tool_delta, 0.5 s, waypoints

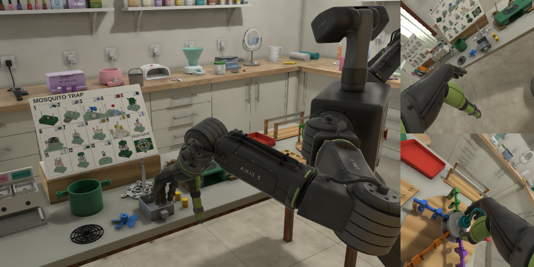R 589 519 1611, 1 100 0, -45 0 89, 44, tips 15 17 124, 21 76 126, 4 76 125, -13 76 121, -28 78 110. L -49 427 722, 0 100 0, 64 0 -76, 96, tips 15 12 123, 21 -106 124, 4 -106 125, -13 -107 122, -28 -104 102. Base. Camera 646, -1 33 94, 100 2 0

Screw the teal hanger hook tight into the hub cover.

R500500502500500430499t500500500i500500500m501500500r500500500l500500500 L500499500500500500500 B500500500
